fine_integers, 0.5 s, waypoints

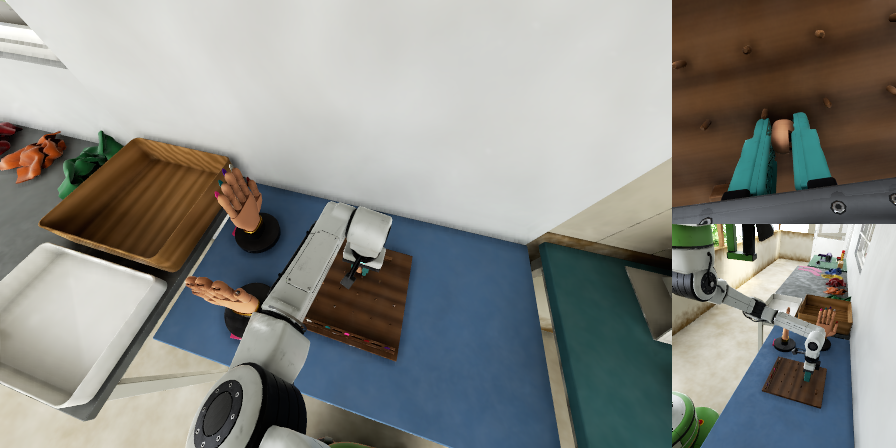R 739 177 827, 0 0 -100, 15 99 0, 19. Base. Head 10 59. Camera 509 207 1439, 51 9 -86, 17 -99 0
73866,17712,82724,2356,31297,21,1859,0,0,0,1725,10292

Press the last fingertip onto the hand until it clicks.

69996,23452,95020,-5120,30977,-22,953,24,6,1,1714,10285
